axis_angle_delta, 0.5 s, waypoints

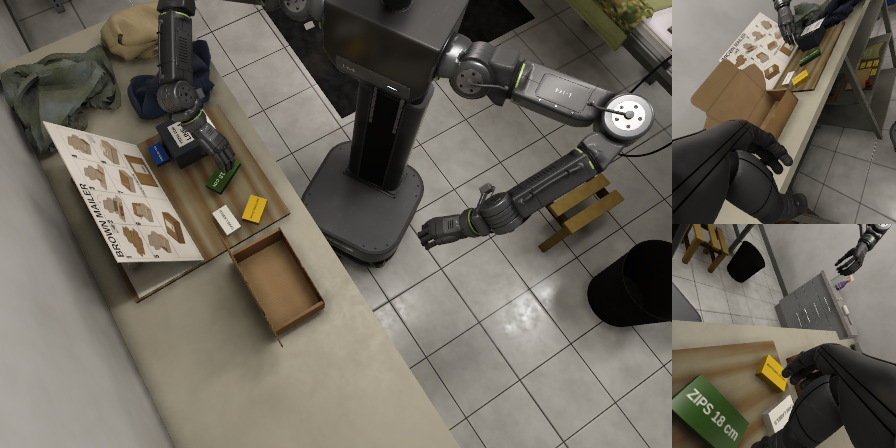R 399 -302 960, 24 0 -97, -1 100 0, 70, tips 12 -2 104, 17 80 105, 3 80 105, -11 81 102, -23 81 89. L 350 300 1036, 0 0 -100, -47 88 0, 30, tips 13 -18 104, 18 -61 106, 3 -61 105, -10 -61 102, -23 -63 92. Base. Camera 840 242 2189, -32 -14 -94, -47 88 3

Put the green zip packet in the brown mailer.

right position: -0.4 -0.5 -8.2; rotation: 0.09 0.12 -0.99 0.5; gripper: 6.9; thumb: 0.0 0.2 0.0; index: 0.0 -0.1 0.0; middle: 0.0 -0.1 0.0; ring: 0.0 -0.2 0.0; little: 0.0 -0.1 0.0
left position: 0.0 0.0 0.0; gripper: 3.0; thumb: 0.0 0.0 0.0; index: 0.0 0.1 0.0; middle: 0.0 0.0 0.0; ring: 0.0 0.0 0.0; little: 0.0 0.0 0.0
base: 0.0 0.0 0.0
